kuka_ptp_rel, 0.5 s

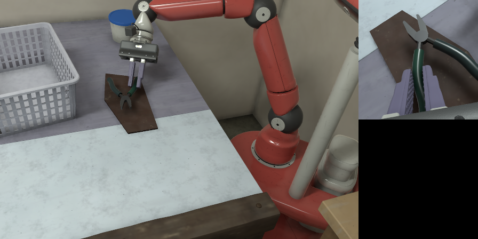R joints 14 23 42 83 31 77 89, 494 290 47, -24 68 -70, 95 33 -1, 14. Torso joints 134. Camera 35 1073 699, 28 -71 -65, -90 -43 8

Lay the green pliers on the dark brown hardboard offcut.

PTP_REL {A1 0.61, A2 0.27, A3 -0.15, A4 0.96, A5 0.28, A6 -0.50, A7 -1.33}
GRIP(0.0)
